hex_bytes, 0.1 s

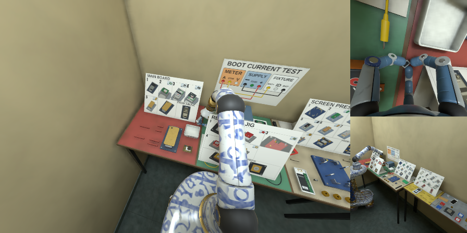R 191 721 529, -28 95 -15, -83 -16 54, 13, tips 0 -16 133, 11 6 133, -13 8 133. Base. Camera 726, 0 77 64, 100 0 0

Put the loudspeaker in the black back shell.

800800800800800800FFF8008157FF7E77F47F980F7FB7FC800800800
